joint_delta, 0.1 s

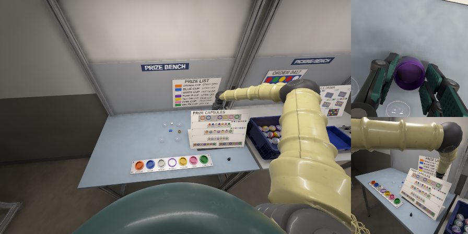R joints 98 46 43 72 111 53 -149, 832 -504 40, 0 0 -100, 24 97 0, 45. Torso joints 837. Base. Camera 131 -15 827, 69 -12 -72, -17 -99 0

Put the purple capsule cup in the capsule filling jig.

R534492494518506522516496 B500500500
